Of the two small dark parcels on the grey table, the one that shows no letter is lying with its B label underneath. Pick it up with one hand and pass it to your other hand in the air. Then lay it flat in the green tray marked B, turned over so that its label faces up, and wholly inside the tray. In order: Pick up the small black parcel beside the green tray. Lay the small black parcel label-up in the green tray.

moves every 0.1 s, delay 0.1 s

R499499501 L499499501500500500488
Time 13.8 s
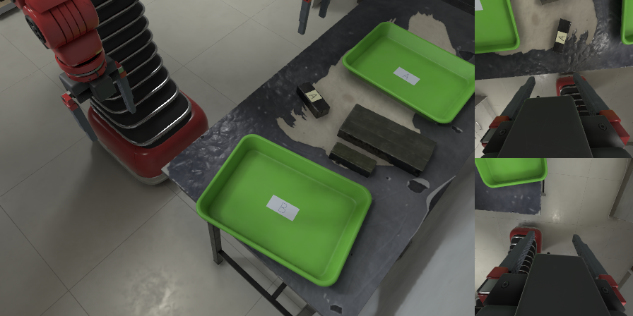C559 R443643355500600500432500427080e409581390 L553661450500600500432500427080e524593491

L500500498499500499500
L501500491498500498500
L503500481496499495500
L505500470492498490500
L508501461489497485500e485519491
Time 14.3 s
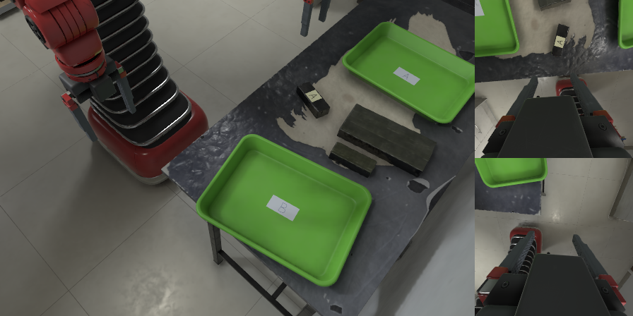C559 R443643355500600500432500427080e409581390 L553661447502600498432500427068e523593490

Re503500499 L509501457486497482500e480526492
R500498502e503501499 L510500452484497481500e477532489
Re502499500 L511498451484496480500e476529488
L510497450483496480500e473532486
L510497450483496479500e472535483
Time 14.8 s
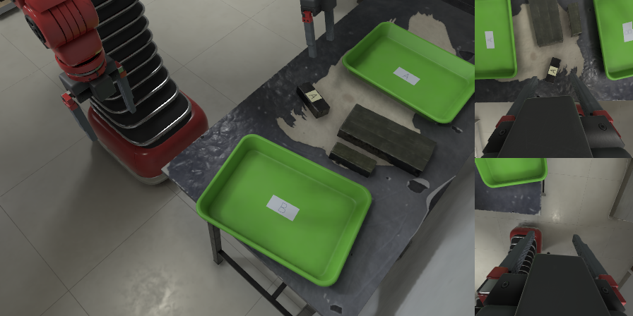C559 R443643355500600500432500427080e410581390 L558662427528594479436502423068e516602486

R499499501 L509496449483497479500e471538479
L510495450483497479500e469539478
L510494450483497479500e468542474
L509496452483496479500e467546470
L508497456485496480500e469544469
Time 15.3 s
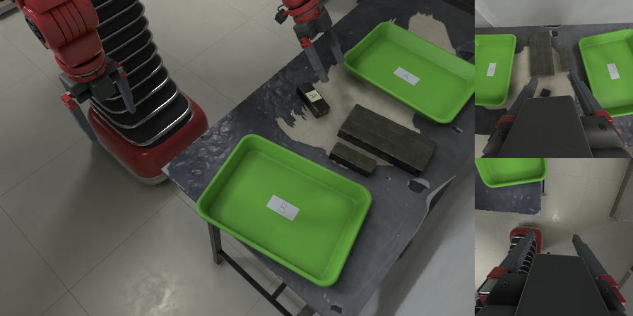C559 R443643355500600500432500427080e410581390 L562662408551578463440501420068e504617477

L508496460486496481500
L506497466489497485500
L504497474492499489500
L503497484
L502497492497500497500
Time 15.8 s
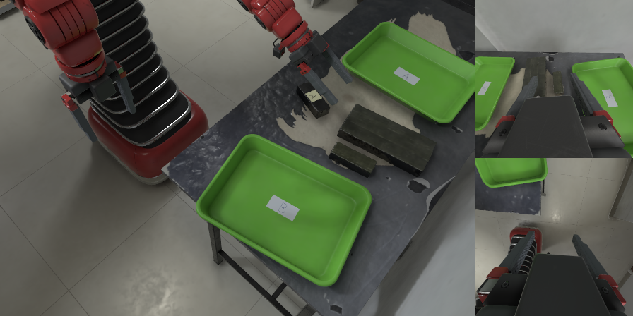C559 R443643355500600500432500427080e410581390 L564661391568557454444501417068e494630467

hold
hold
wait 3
L500498503
L500497504
hold
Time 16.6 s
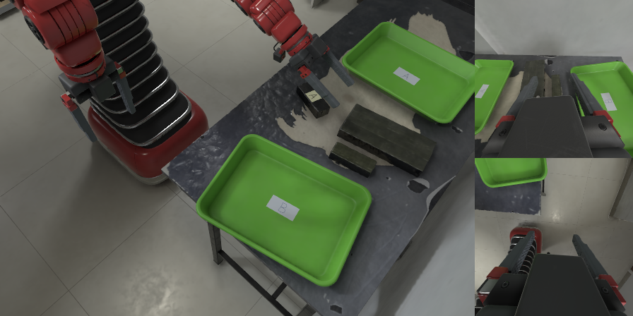C559 R443643355500600500432500427080e409581390 L565661389570554453444500417068e494631466

hold
hold
hold
R500501502 L499501502
R500506502e502507500 L499506502e501507499
R500514502e502514500 L500514502e502515499
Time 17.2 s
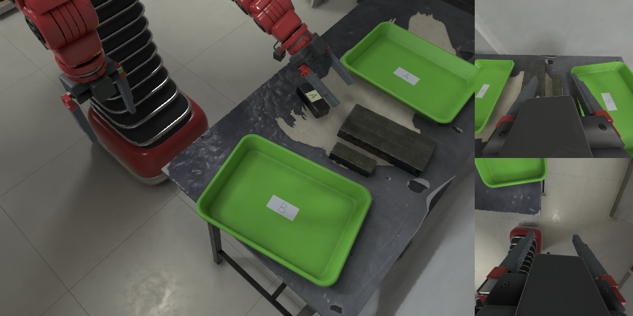C559 R443643355500600500432500427080e410581390 L565661389570554453444500417068e494631466

R500521502e502522500 L500522501e502522499
R500528502e502527500 L500529501e502527499
R500529502e502528500 L500529501e501528499
R499528501e502527499 L500527502e501527499
R499524501e502524499 L499524502e501524500
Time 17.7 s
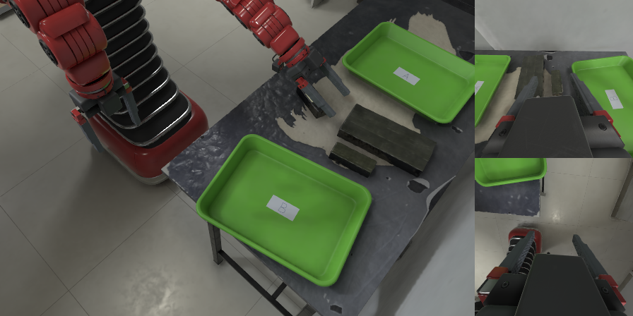C559 R443654355500600500432500427080e410590390 L565671389570554453444500417068e494640466

R499521502e502523499 L499523502e502523500
R500522502e502523500 L499524502e502524499
R500522502e502523500 L500523502e502524499
R500522501e503523499 L500522502e502523499
R500521502e503522499 L500521501e502522499
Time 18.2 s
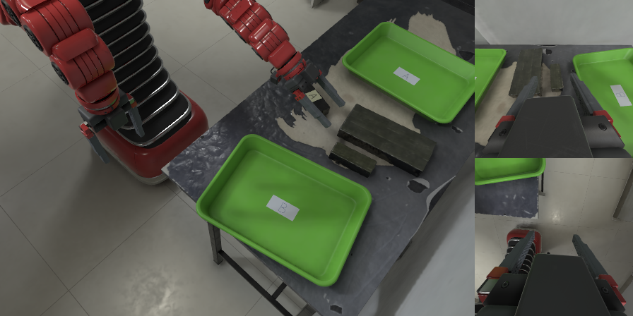C559 R443664355500600500432500427080e409600390 L565682390570554453444500417068e493651466

R500521502e503522499 L500520501e502521499
R500520502e502521500 L500520501e502521499
R500522501e502522500 L500522502e502522500
R500521501e502522499 L499522502e502523500
R500522501e502523499 L500523502e502523500
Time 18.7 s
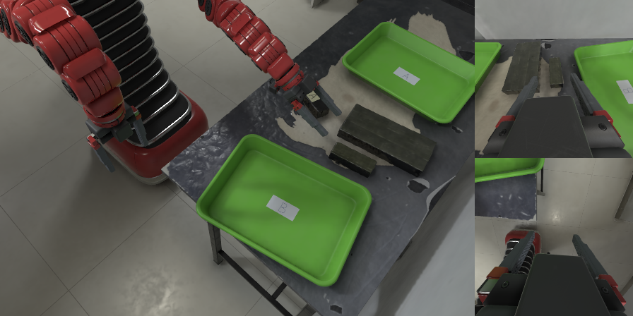C559 R443673355500600500432500427080e409610390 L565690390570554453444500417068e494660466

R500520502e502521500 L500520501e502521499
R499519502e502521500 L500519501e502521499
R499516502e502519500 L499515501e503519499
L500510502e503512501
R500504501
